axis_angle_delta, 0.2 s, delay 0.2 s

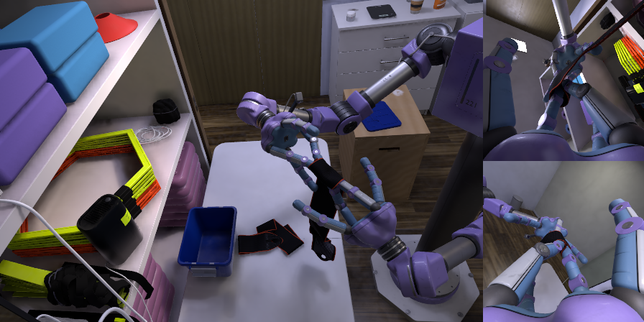R 683 -134 546, 0 100 -10, 100 -1 -9, 0, tips 0 -11 182, 116 0 177, 0 7 182, -115 0 177. L 670 -73 509, 1 -94 34, 7 -34 -94, 0, tips 0 10 182, 116 0 177, 0 -9 183, -116 0 177. Camera 1078 303 1140, -30 -66 -69, -83 54 -15

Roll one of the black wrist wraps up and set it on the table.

right position: 0.0 0.0 0.0; thumb: 0.0 1.5 -0.8; index: 0.0 0.0 0.0; middle: 0.0 -1.8 -0.9; ring: 0.0 0.0 0.0
left position: 0.0 0.0 0.0; thumb: 0.0 -1.4 -0.8; index: 0.0 0.0 0.0; middle: 0.0 1.8 -0.9; ring: 0.0 0.0 0.0
